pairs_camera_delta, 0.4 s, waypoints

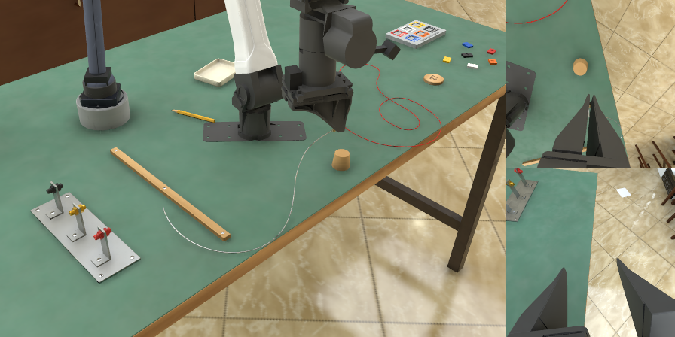R -640 2 804, 55 83 -5, -55 32 -77, 75. L 145 -73 938, 3 82 57, 26 54 -80, 5. Camera 604, 1 -80 -60

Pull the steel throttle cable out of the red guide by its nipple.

L: position x=-41 y=+43 z=+16 rotation rx=+9.9 ry=+9.3 rz=+10.5 grip=-5
